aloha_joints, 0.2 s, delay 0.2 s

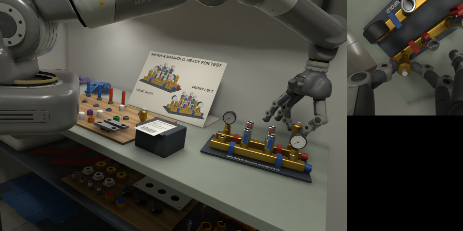R joints 10 63 18 45 -40 89 -121, 804 -40 118, -1 3 -100, -13 99 3, 23, tips 0 -25 175, 30 95 176, 0 21 177, -30 97 176. Torso joints 755. Camera 172 -561 330, 36 88 -30, 93 -34 12
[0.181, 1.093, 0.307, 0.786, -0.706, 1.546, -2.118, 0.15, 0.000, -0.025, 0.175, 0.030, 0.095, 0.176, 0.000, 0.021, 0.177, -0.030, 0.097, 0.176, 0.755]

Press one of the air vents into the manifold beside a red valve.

[0.183, 1.090, 0.309, 0.807, -0.701, 1.524, -2.104, 0.06, 0.000, -0.005, 0.167, 0.030, 0.095, 0.176, 0.000, -0.010, 0.163, -0.030, 0.097, 0.175, 0.755]
